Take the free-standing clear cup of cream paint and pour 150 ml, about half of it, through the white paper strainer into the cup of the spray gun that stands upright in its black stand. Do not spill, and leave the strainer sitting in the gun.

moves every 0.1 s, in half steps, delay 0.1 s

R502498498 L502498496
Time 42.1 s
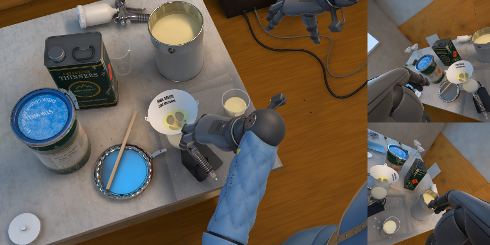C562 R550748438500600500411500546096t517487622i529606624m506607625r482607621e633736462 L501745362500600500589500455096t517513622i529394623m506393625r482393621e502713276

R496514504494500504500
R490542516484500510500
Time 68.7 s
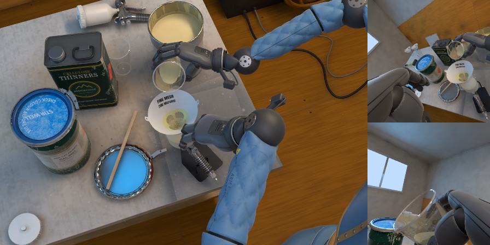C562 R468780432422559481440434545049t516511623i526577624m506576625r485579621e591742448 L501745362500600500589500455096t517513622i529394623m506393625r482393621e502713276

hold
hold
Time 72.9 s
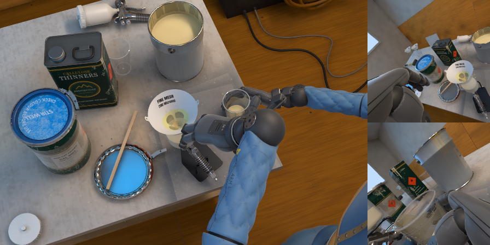C562 R515852439423523440439502579051t516510623i526578624m506577625r485579621e627810415 L501745362500600500589500455096t517513622i529394623m506393625r482393621e502713276

Rt500499500i500501500m500502500r500502500
Rt500499500i500501500m500502500r500502500
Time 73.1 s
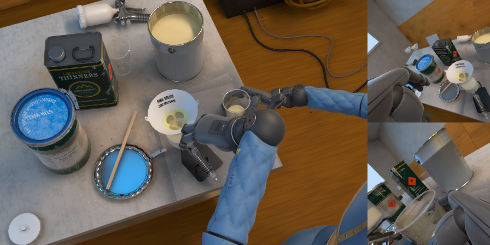C562 R515852439423523440439502579055t516507623i527580624m506579625r484580621e627810415 L501745362500600500589500455096t517513622i529394623m506393625r482393621e502713276

Rt501498500i500504500m500504500r500505500
Rt501492500i501512500m500513499r499510500
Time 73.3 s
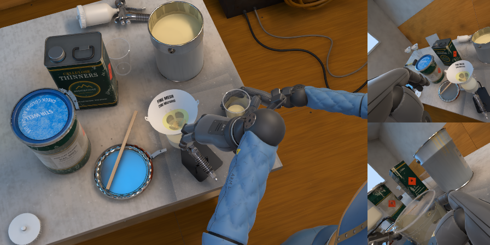C562 R515852439423523440439502579057t516506623i527581624m506580625r484582621e627810415 L501745362500600500589500455096t517513622i529394623m506393625r482393621e502713276

Rt501485500i502518500m500517500r499514500
Rt501483499i502519500m500518500r499516500
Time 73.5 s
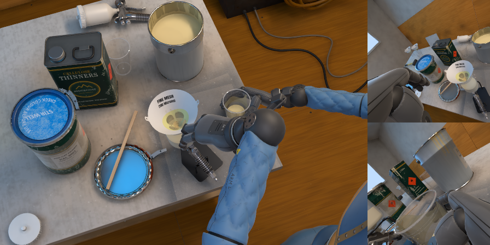C562 R515852439423523440439502579070t517501623i527588625m506588625r484588621e627810415 L501745362500600500589500455096t517513622i529394623m506393625r482393621e502713276

Ri501511500m500516500r499513500
Rt500495499i501507499r499508500
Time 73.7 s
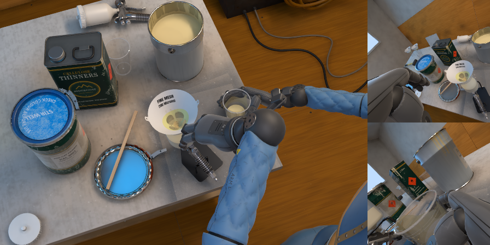C562 R515852439423523440439502579095t517489622i529602625m506600625r483599621e627810415 L501745362500600500589500455096t517513622i529394623m506393625r482393621e502713276

Rr499506500
hold
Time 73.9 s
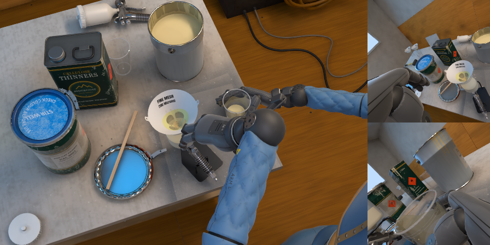C562 R515852439423523440439502579096t517487622i529605624m506606625r482604621e627810415 L501745362500600500589500455096t517513622i529394623m506393625r482393621e502713276

hold
R516494510
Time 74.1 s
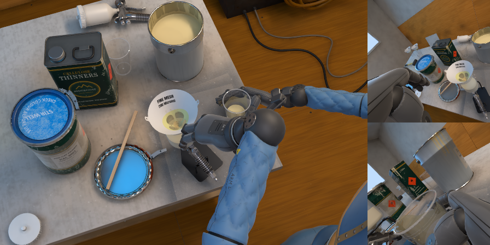C562 R515852439423523440439502579096t517487622i529605624m506607625r482607621e627810415 L501745362500600500589500455096t517513622i529394623m506393625r482393621e502713276

R536490526i500502499
R556484541
